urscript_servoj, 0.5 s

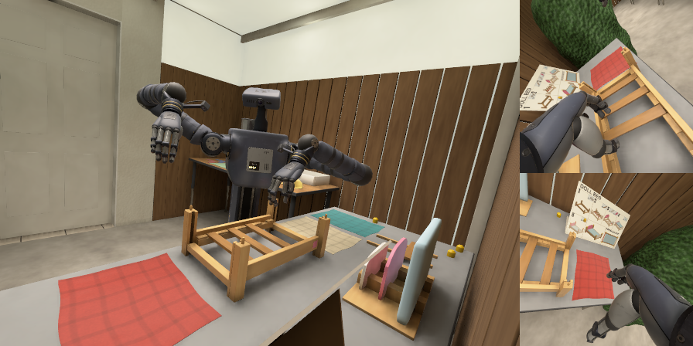R joints 11 120 5 121 104 -57 35, 443 -361 293, 0 0 -100, 100 0 0, 96, tips 15 -12 123, 21 106 124, 4 106 125, -13 107 122, -28 104 102. L joints 82 30 -69 112 73 -75 25, 479 -8 184, 1 0 -100, -57 82 0, 50, tips 15 -15 125, 24 -79 126, 6 -79 125, -10 -41 66, -22 -39 60. Torso joints 596. Base. Camera 1195 -282 390, -95 26 -16, 24 96 13
servoj([0.1878, 2.0972, 0.0898, 2.1051, 1.8111, -0.9902, 0.6106]) # right
rq_move(0) # right
set_thumb([0.015, -0.012, 0.123]) # right
set_index([0.021, 0.106, 0.124]) # right
set_middle([0.004, 0.106, 0.125]) # right
set_ring([-0.013, 0.107, 0.122]) # right
set_little([-0.028, 0.104, 0.102]) # right
servoj([1.4233, 0.5217, -1.2004, 1.9561, 1.2824, -1.3043, 0.4324]) # left
rq_move(123) # left
set_thumb([0.015, -0.015, 0.125]) # left
set_index([0.024, -0.079, 0.126]) # left
set_middle([0.006, -0.079, 0.125]) # left
set_ring([-0.010, -0.041, 0.066]) # left
set_little([-0.022, -0.039, 0.060]) # left
set_torso([0.596])
set_base([0.000, 0.000, 0.0000])

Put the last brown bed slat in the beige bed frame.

servoj([0.1891, 2.0970, 0.0893, 2.1059, 1.8108, -0.9905, 0.6110]) # right
servoj([1.4159, 0.8326, -1.1103, 2.1833, 1.2733, -1.4067, 0.6665]) # left
set_thumb([0.015, -0.014, 0.125]) # left
set_index([0.023, -0.080, 0.126]) # left
set_little([-0.021, -0.039, 0.059]) # left
set_base([0.000, 0.000, 0.0001])
